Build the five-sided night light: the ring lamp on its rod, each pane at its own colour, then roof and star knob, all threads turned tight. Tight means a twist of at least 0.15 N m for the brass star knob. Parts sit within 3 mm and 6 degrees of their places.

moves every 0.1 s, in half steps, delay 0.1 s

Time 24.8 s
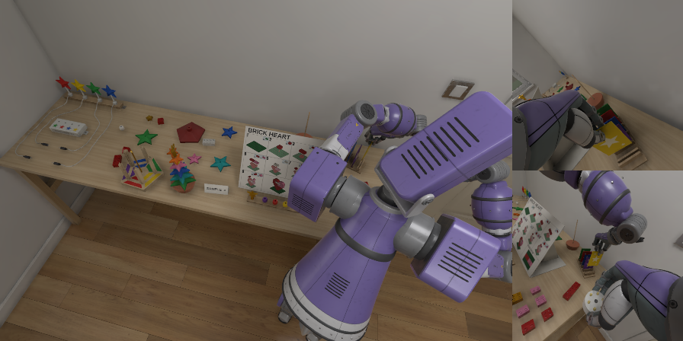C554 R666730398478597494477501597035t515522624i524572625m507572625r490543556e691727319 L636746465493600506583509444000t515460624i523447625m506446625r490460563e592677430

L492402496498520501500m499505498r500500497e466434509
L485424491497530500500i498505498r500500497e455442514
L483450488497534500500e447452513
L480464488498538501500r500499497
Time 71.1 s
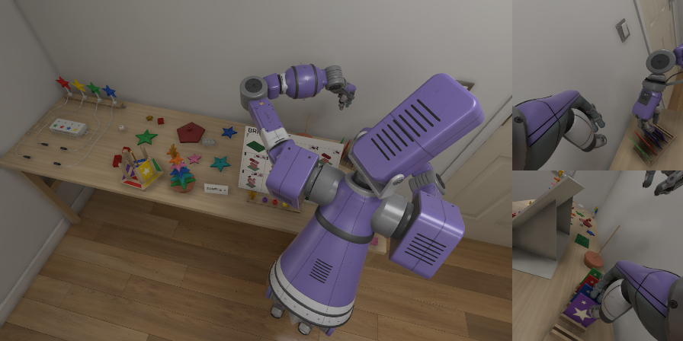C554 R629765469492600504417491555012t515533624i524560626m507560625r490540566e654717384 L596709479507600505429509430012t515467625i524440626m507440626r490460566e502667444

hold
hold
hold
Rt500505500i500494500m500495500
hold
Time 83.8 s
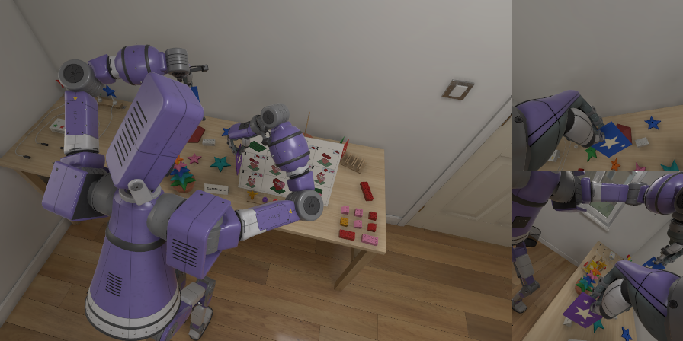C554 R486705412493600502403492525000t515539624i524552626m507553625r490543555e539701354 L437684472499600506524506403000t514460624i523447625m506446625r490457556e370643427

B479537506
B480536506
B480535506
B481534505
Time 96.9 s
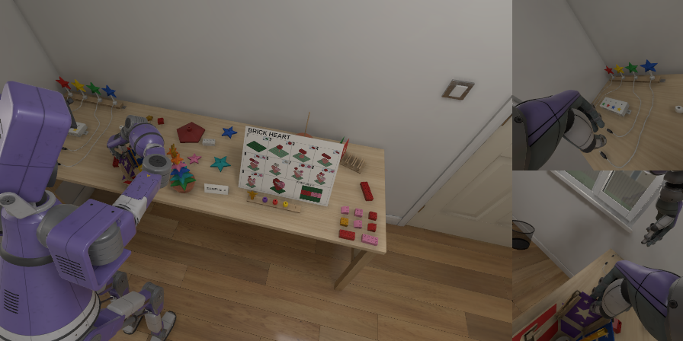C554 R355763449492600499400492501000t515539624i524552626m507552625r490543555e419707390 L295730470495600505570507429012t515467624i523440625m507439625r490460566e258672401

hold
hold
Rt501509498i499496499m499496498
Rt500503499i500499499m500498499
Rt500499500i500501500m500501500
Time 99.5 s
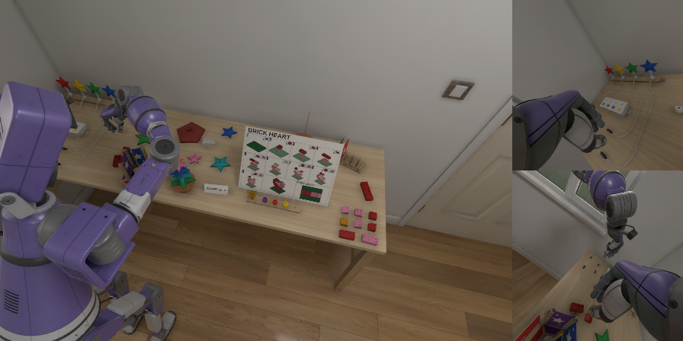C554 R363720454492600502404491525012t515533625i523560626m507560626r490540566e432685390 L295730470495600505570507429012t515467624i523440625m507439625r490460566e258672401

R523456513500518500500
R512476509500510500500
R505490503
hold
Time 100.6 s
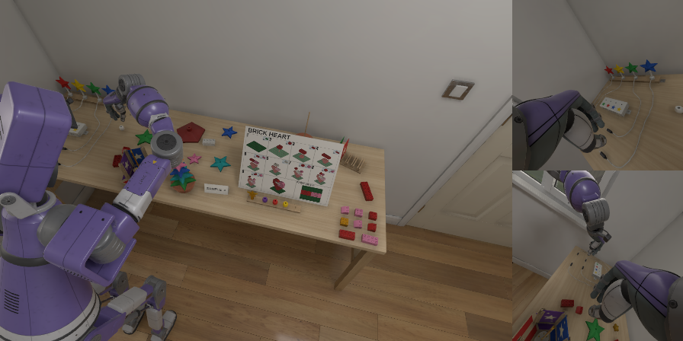C554 R369709457492600503408491538012t515533625i523560626m507560626r490540566e436678389 L295730470495600505570507429012t515467624i523440625m507439625r490460566e258672401

B504493499
B505491499
B506489499
B507487498
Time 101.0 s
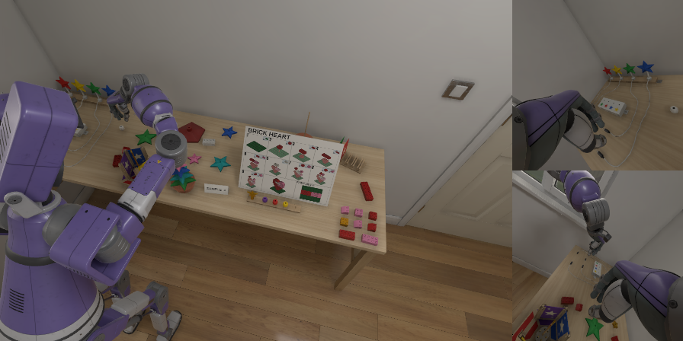C554 R373709458492600503408491539012t515533625i523560626m507560626r490540566e440678390 L300731471495600505570507429012t515467624i523440625m507439625r490460566e263672402

B508485498
B509484497
B510482497
B511480497
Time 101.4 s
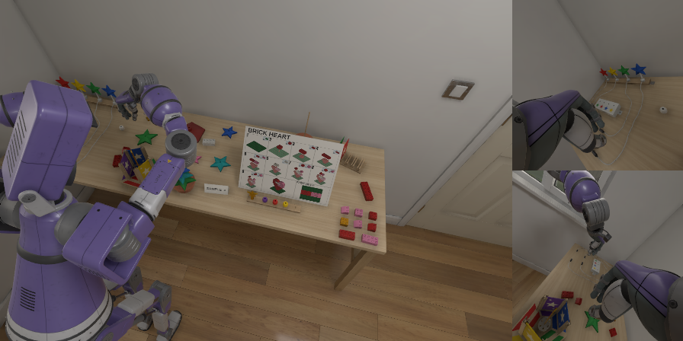C554 R382709459492600503408491539012t515533625i523560626m507560626r490540566e448678390 L309730473495600505569507428012t515467624i523440625m507439625r490460566e271672404

B512477497
B513475497
B514474497
B515473497
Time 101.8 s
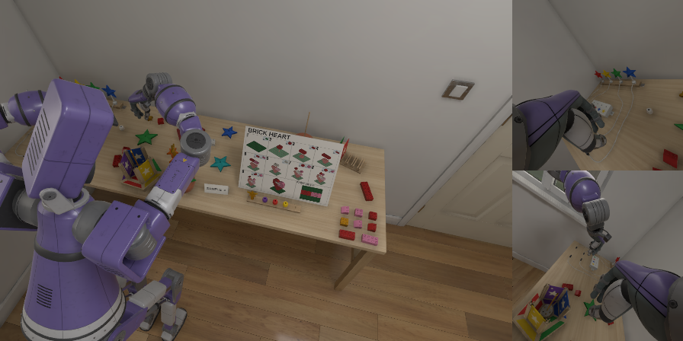C554 R393709460492600503409491540012t515533625i523560626m507560626r490540566e457678391 L320730475495600505569507428012t515467624i523440625m507439625r490460566e280672406

B516472496
B516470495
B517468495
B518467496
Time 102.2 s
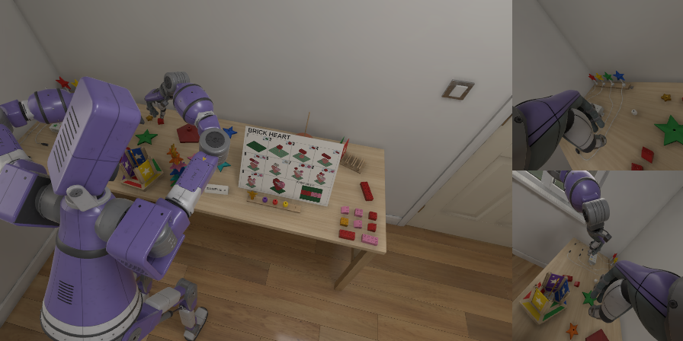C554 R411709463492600503409491541012t515533625i523560626m507560626r490540566e475678393 L338730478495600506568507427012t515467624i523440625m507439625r490460566e298672410

B518466496
B518465495
B519464495
B521462495
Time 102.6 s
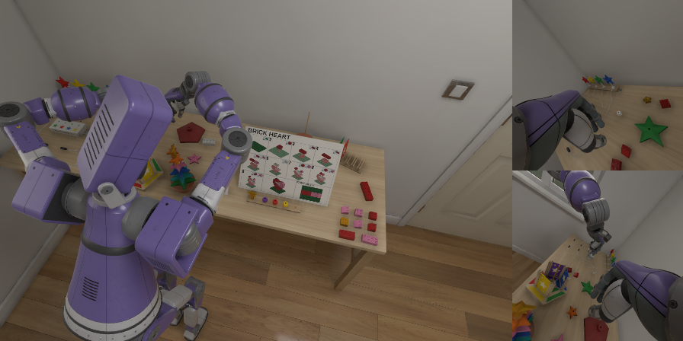C554 R429709464492600503410491542012t515533625i523560626m507560626r490540566e493678394 L356730481495600506567507426012t515467624i523440625m507439625r490460566e316672414

B521461495
B521461494
B521460494
B521460495
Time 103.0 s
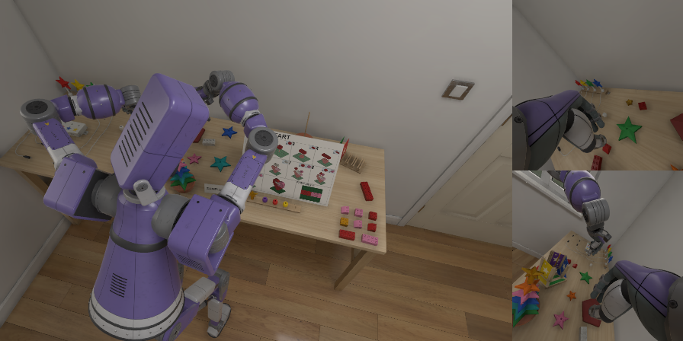C554 R450709466492600503411491544012t515533625i523560626m507560626r490540566e513678394 L378730484495600506565507425012t515467624i523440625m507439625r490460566e336672417

B522459495
B523458494
B523458494
B522458494
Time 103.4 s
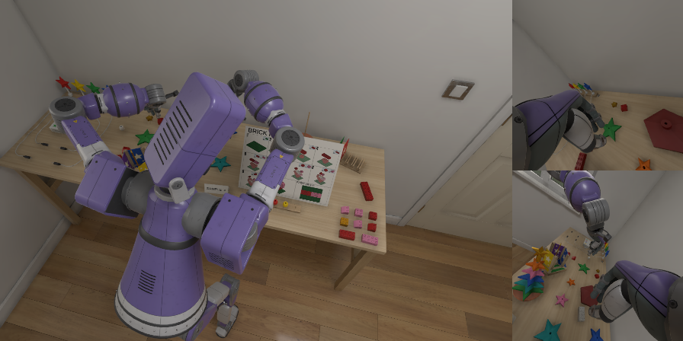C554 R472709468492600503411491545012t515533625i523560626m507560626r490540566e534678395 L400730487495600506564507424012t515467624i523440625m507439625r490460566e357672421

B523457494
B523458494
B523458495
B523457494
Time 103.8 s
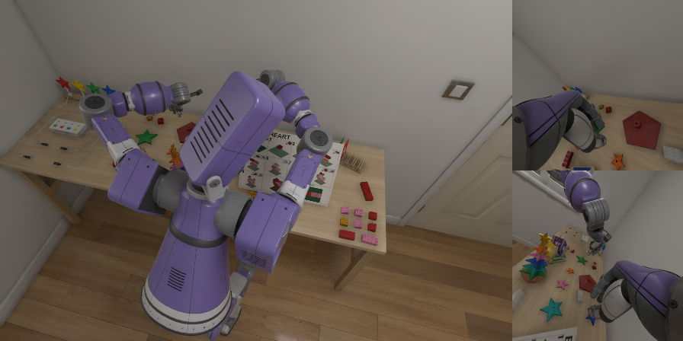C554 R492709469492600504412491547012t515533625i523560626m507560626r490540566e549678395 L420730489495600506563507423012t515467624i523440625m507439625r490460566e374672423

B523457494
B522458494
B522459495
B522459495
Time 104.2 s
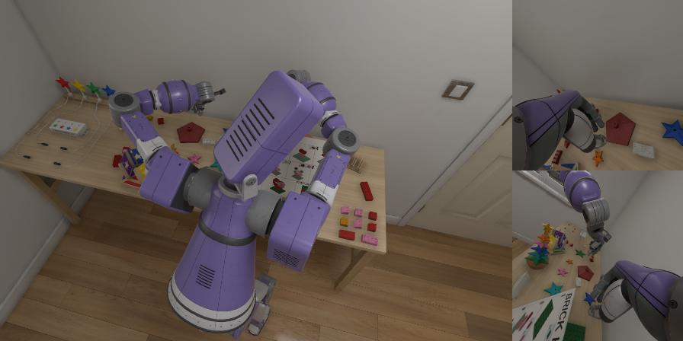C554 R514709470492600504413491548012t515533625i523560626m507560626r490540566e571678395 L443730491496600506562507422012t515467624i523440625m507439625r490460566e395672426

B521461495
B521461494
B521462494
B520462495
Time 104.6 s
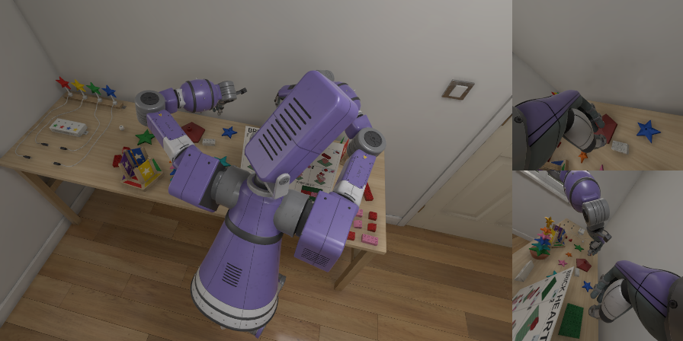C554 R538709471492600504414491550012t515533625i523560626m507560626r490540566e595678395 L466730493496600506560507421012t515467624i523440625m507439625r490460566e421672430

B520463495
B519464495
B519465495
B517467496
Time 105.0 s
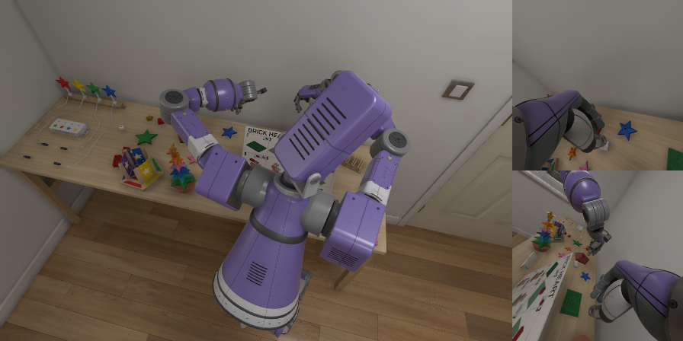C554 R555709471492600504414491551012t515533625i523560626m507560626r490540566e609678395 L484730494496600506559507420012t515467624i523440625m507439625r490460566e435672431

B517468496
B516470496
B516471496
B515473496
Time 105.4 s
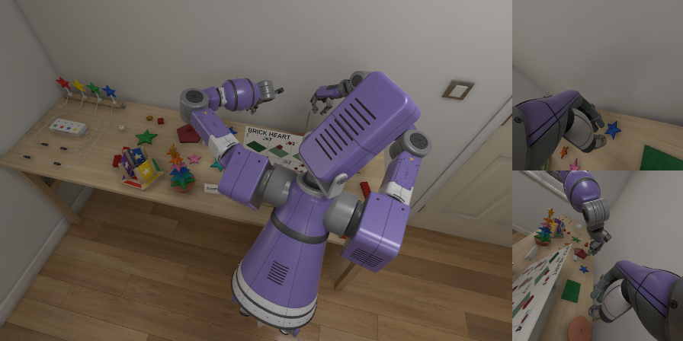C554 R571709471492600504415491552012t515533625i523560626m507560626r490540566e625678394 L501730495496600506558507419012t515467624i523440625m507439625r490460566e451672432

B514474496
B513476497
B512478497
B511479497
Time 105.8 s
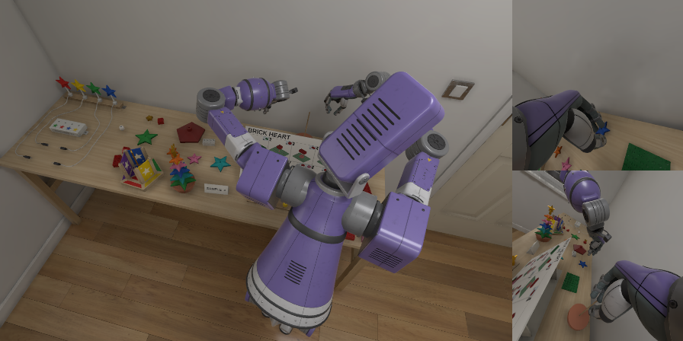C554 R586709471492600504416491553012t515533625i523560626m507560626r490540566e641678393 L516730496496600506557507418012t515467624i523440625m507439625r490460566e468672434

B510481497
B509483498
B508486498
B507488498
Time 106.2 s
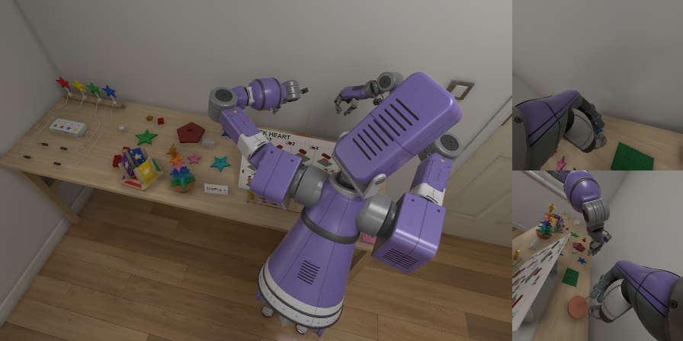C554 R595709471492600504416491553012t515533625i523560626m507560626r490540566e648678392 L524730496496600506557507418012t515467624i523440625m507439625r490460566e475672434

B506489498
B505491499
B504493499
B502495500
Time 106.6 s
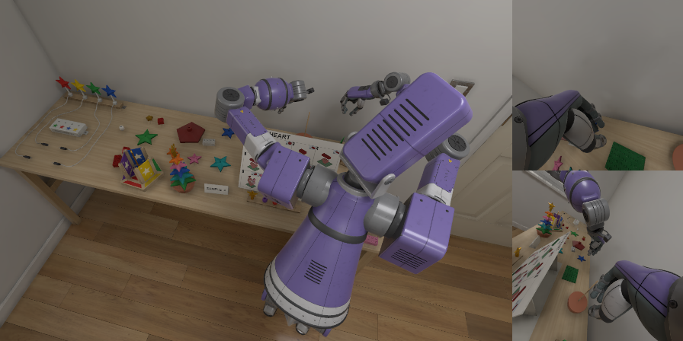C554 R601709471492600504416491554012t515533625i523560626m507560626r490540566e654678392 L531730496496600506556507418012t515467624i523440625m507439625r490460566e482672435

hold
hold
hold
hold
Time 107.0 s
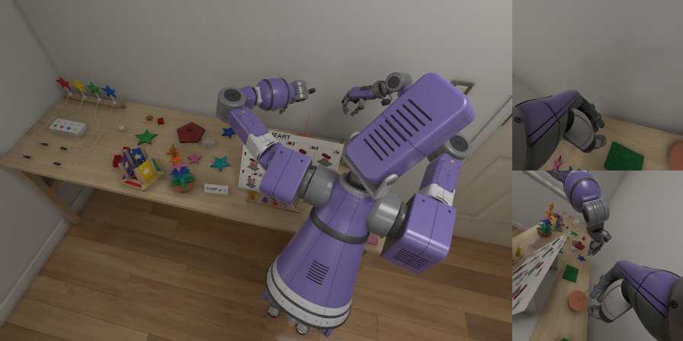C554 R601709470492600504416491554012t515533625i523560626m507560626r490540566e655678392 L531730496496600506557507418012t515467624i523440625m507439625r490460566e482672434

hold
hold
hold
R512528506
R524558512
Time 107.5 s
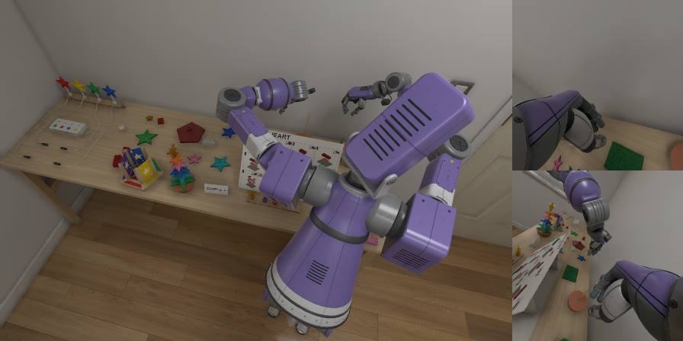C554 R602711471493600504416491554012t515533625i523560626m507560626r490540566e655679392 L531730496496600506557507418012t515467624i523440625m507439625r490460566e482672434

R534580517
R535586519
R538592519
R536590517e492542499
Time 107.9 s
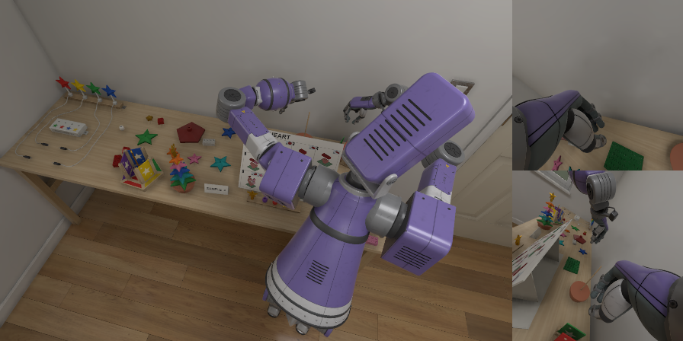C554 R609729474492600504416491554012t515533625i523560626m507560626r490540566e655689392 L531730496496600506557507418012t515467624i523440625m507439625r490460566e482672434

R534594517e487538500
R527592515
R517590509
R509582505
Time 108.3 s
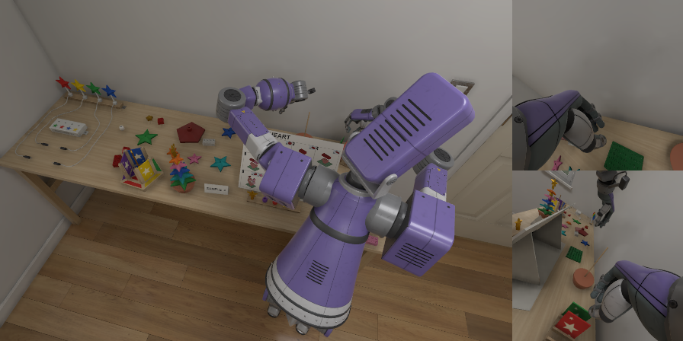C554 R615749477492600504416491554012t515533625i523560626m507560626r490540566e651698393 L531730496496600506557507418012t515467624i523440625m507439625r490460566e482672434

R504564502
R502546499
R500524500
R501510502
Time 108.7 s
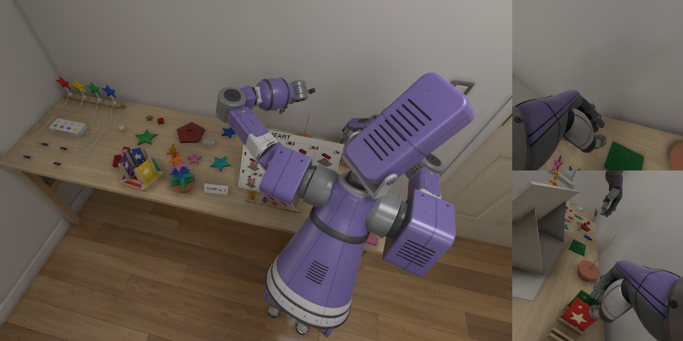C554 R615758477492600504416491554012t515533625i523560626m507560626r490540566e648703393 L531730496496600506557507418012t515467624i523440625m507439625r490460566e482672434

R500504500
hold
hold
hold
R497520505502502499500
